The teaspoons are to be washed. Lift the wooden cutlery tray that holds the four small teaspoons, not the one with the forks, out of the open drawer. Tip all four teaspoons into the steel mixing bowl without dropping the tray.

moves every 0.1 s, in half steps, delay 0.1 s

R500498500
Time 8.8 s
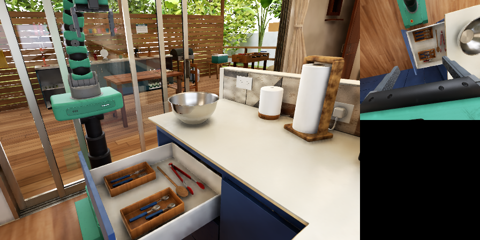C522 R422494456500600500583500556110e391424508

R502506500498500498500
R507522497493500495492
R517542495488500492500
R526560489484500489486
R532576486479500486500
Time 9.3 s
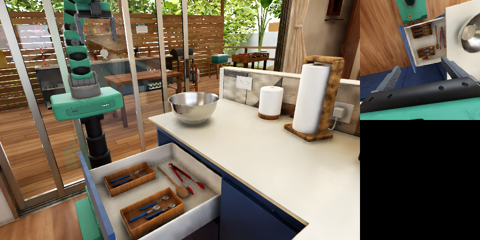C522 R425500455504600494583500556096e392425510

R537588483474500483493
R539594482472500481500
R540594484472500481493
R540592484472500481500
R539592482470502481494
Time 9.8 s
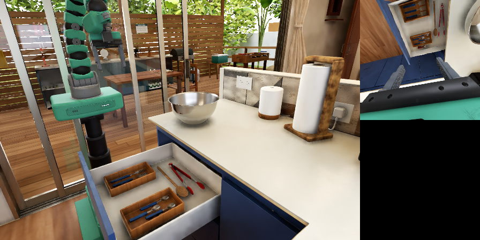C522 R436525450519594473583500556082e395434515

R539594482470502481500
R540592484472500483493
R540590484474500483500
R540592486477500486493
R538594488484500489500
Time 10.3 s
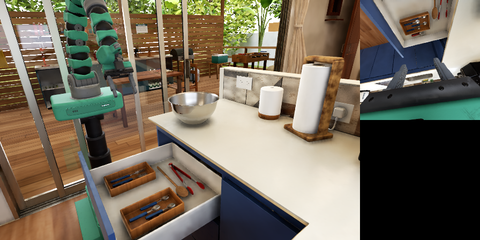C522 R447551445533581451583500556062e402448510

R540594488488498492494
R538596488493498495500
R538596488498500498493
R537598489500500498500
R538598488498500498494
